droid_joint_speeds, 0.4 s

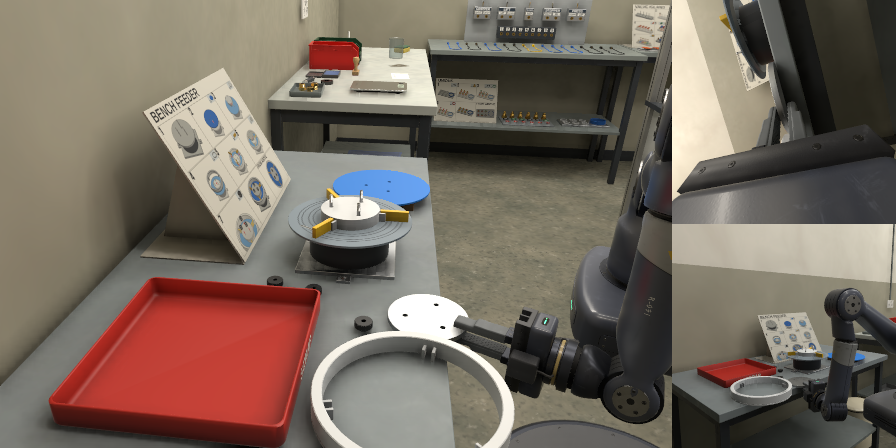R joints -84 66 105 -90 91 -99, 320 321 3, 99 -11 1, 1 0 -100, 14. Torso joints 455. Camera 216 1001 479, 37 -83 -42, -91 -42 1

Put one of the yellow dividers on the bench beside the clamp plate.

[-0.01, -0.01, 0.00, 0.01, 0.00, 0.00, 0.82, 0.000]
